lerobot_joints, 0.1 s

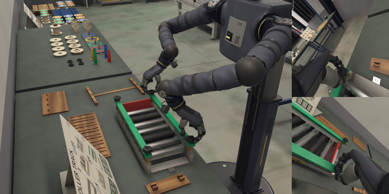R joints 51 49 -79 125 21 -82 82, 460 -165 117, 0 0 -100, 100 -9 0, 29, tips 15 25 124, 24 69 125, 6 68 125, -10 43 56, -22 41 51. L joints 84 35 -111 87 96 -101 -166, 460 260 116, 0 0 -100, 79 -61 0, 29, tips 14 -24 124, 24 -68 125, 6 -67 125, -10 -43 56, -22 -42 51. Torso joints 827. Base. Camera 942 1092 830, -29 -82 -49, -94 35 -2
{"right_j1.pos": 50.5, "right_j2.pos": 49.0, "right_j3.pos": -79.2, "right_j4.pos": 124.7, "right_j5.pos": 21.3, "right_j6.pos": -82.2, "right_j7.pos": 82.2, "right_grip.pos": 30, "right_thumb_x.pos": 15.2, "right_thumb_y.pos": 24.6, "right_thumb_z.pos": 124.5, "right_index_x.pos": 24.2, "right_index_y.pos": 68.7, "right_index_z.pos": 125.1, "right_middle_x.pos": 6.1, "right_middle_y.pos": 68.0, "right_middle_z.pos": 125.4, "right_ring_x.pos": -10.1, "right_ring_y.pos": 42.9, "right_ring_z.pos": 56.1, "right_little_x.pos": -21.7, "right_little_y.pos": 41.5, "right_little_z.pos": 51.1, "left_j1.pos": 84.0, "left_j2.pos": 35.0, "left_j3.pos": -110.8, "left_j4.pos": 86.5, "left_j5.pos": 95.8, "left_j6.pos": -101.4, "left_j7.pos": -165.6, "left_grip.pos": 30, "left_thumb_x.pos": 14.0, "left_thumb_y.pos": -24.0, "left_thumb_z.pos": 124.5, "left_index_x.pos": 23.7, "left_index_y.pos": -68.5, "left_index_z.pos": 125.2, "left_middle_x.pos": 5.8, "left_middle_y.pos": -67.3, "left_middle_z.pos": 125.5, "left_ring_x.pos": -9.8, "left_ring_y.pos": -42.9, "left_ring_z.pos": 55.9, "left_little_x.pos": -21.9, "left_little_y.pos": -42.0, "left_little_z.pos": 50.7, "t1.pos": 826.5, "forward.pos": 0.0, "left.pos": 0.0, "turn_left.pos": 0.0}

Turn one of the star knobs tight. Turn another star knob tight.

{"right_j1.pos": 51.0, "right_j2.pos": 50.7, "right_j3.pos": -79.7, "right_j4.pos": 124.9, "right_j5.pos": 22.3, "right_j6.pos": -77.4, "right_j7.pos": 77.6, "right_grip.pos": 35, "right_thumb_x.pos": 15.2, "right_thumb_y.pos": 21.6, "right_thumb_z.pos": 124.5, "right_index_x.pos": 24.2, "right_index_y.pos": 71.7, "right_index_z.pos": 125.0, "right_middle_x.pos": 6.1, "right_middle_y.pos": 71.0, "right_middle_z.pos": 125.4, "right_ring_x.pos": -10.2, "right_ring_y.pos": 43.2, "right_ring_z.pos": 55.8, "right_little_x.pos": -21.2, "right_little_y.pos": 41.0, "right_little_z.pos": 51.6, "left_j1.pos": 83.4, "left_j2.pos": 35.5, "left_j3.pos": -109.6, "left_j4.pos": 85.0, "left_j5.pos": 98.0, "left_j6.pos": -101.4, "left_j7.pos": -162.3, "left_grip.pos": 34, "left_thumb_x.pos": 14.0, "left_thumb_y.pos": -22.1, "left_thumb_z.pos": 124.5, "left_index_x.pos": 23.7, "left_index_y.pos": -71.5, "left_index_z.pos": 125.2, "left_middle_x.pos": 5.8, "left_middle_y.pos": -70.3, "left_middle_z.pos": 125.5, "left_ring_x.pos": -9.9, "left_ring_y.pos": -42.0, "left_ring_z.pos": 55.9, "left_little_x.pos": -21.5, "left_little_y.pos": -42.0, "left_little_z.pos": 50.6, "t1.pos": 826.6, "forward.pos": 0.1, "left.pos": 0.0, "turn_left.pos": 0.0}
